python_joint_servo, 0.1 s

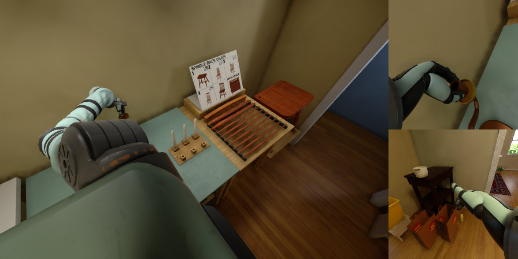R joints -28 44 44 99 55 -53 89, 277 -707 337, 74 6 -67, 8 -100 0, 0, tips 54 81 67, 19 68 88, 4 70 94. L joints -36 51 41 68 66 -55 32, 67 796 204, -3 -3 -100, -40 -92 3, 23, tips 14 -20 105, 20 -56 106, 6 -57 105. Torso joints 418. Base. Head 54 50. Camera 36 62 786, 37 52 -77, 81 -59 0
right.servo_j([-0.482, 0.770, 0.768, 1.724, 0.966, -0.933, 1.555])
right.gripper.move(0.000)
right.move_thumb(0.054, 0.081, 0.067)
right.move_index(0.019, 0.068, 0.088)
right.move_middle(0.004, 0.070, 0.094)
left.servo_j([-0.621, 0.889, 0.723, 1.190, 1.160, -0.968, 0.560])
left.gripper.move(0.023)
left.move_thumb(0.014, -0.020, 0.105)
left.move_index(0.020, -0.056, 0.106)
left.move_middle(0.006, -0.057, 0.105)
torso.move(0.418)
base.move(0.000, 0.000, 0.000)
head.move(0.943, 0.873)

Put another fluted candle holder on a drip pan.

right.servo_j([-0.482, 0.770, 0.769, 1.725, 0.965, -0.934, 1.557])
left.servo_j([-0.574, 0.922, 0.783, 0.972, 1.654, -1.002, -0.281])
left.gripper.move(0.008)
left.move_thumb(0.014, -0.032, 0.102)
left.move_index(0.019, -0.048, 0.104)
left.move_middle(0.006, -0.051, 0.104)
head.move(0.942, 0.873)
